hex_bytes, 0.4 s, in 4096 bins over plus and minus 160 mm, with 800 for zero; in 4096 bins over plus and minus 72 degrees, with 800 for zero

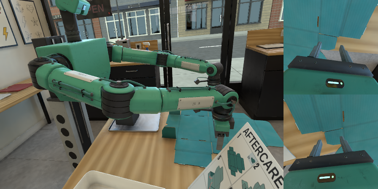R 266 472 563, 1 100 7, 29 -7 95, 59. L 365 472 885, -3 100 -7, 30 7 95, 59. Base. Camera 525, -4 38 92, 99 11 0

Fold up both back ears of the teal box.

8057FD7F78008008007797FF7FC800800800800775800800800
